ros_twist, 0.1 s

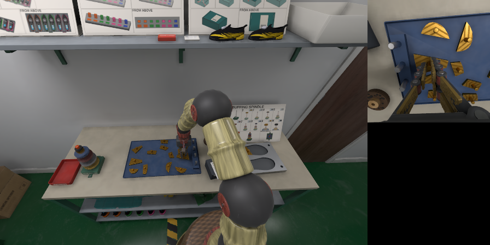R 581 3 76, -1 0 -100, 27 96 0, 10. Base. Camera 58 169 950, 67 -21 -72, -30 -95 0

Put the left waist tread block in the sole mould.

twist: {linear: {x: -0.035, y: -0.173, z: 0.152}, angular: {x: 0.08, y: -0.03, z: 0.63}}
gripper: {position: 0.007}
cmd_vel: {linear: {x: 0.000, y: 0.000}, angular: {z: 0.00}}
